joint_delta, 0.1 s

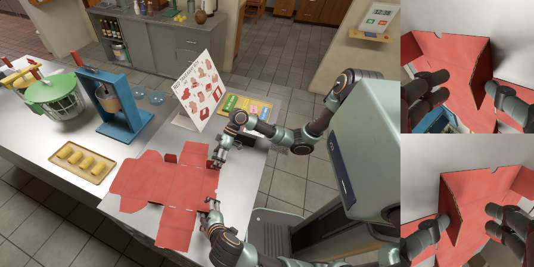R joints 3 3 113 42 -91 -89, 487 -101 61, 31 63 -71, -27 77 57, 40, tips 0 -29 145, 12 28 147, -12 28 147. L joints 2 4 114 42 -90 -87, 486 105 62, 33 -63 -71, 25 78 -57, 40, tips 0 29 145, 12 -28 146, -12 -28 146. Torso joints 737. Base. Camera 451 344 796, 14 -63 -76, -98 -20 -1

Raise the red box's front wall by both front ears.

R477503516498535472491t500505500i500495500m500495500 L475496519487533475492t500495500i500504500m500504500 B500500500
